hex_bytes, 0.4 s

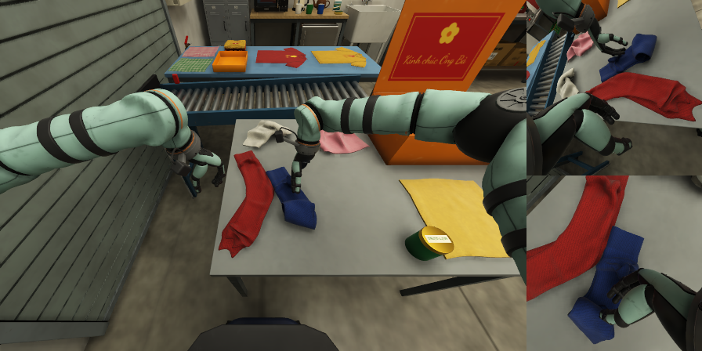R 96 418 296, -8 59 -80, 5 81 59, 20, tips 13 23 105, 18 56 105, 4 56 105. L -139 355 263, -24 94 -24, -67 -34 -66, 36, tips 13 -15 105, 18 -63 105, 4 -64 105. Base. Head 0 36. Camera 476, 0 77 64, 100 0 0

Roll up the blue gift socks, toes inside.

8067D87216DD84A85BBFB8008008008008008008008008008008008008008008008DB800800800800800800800800800800800800800800
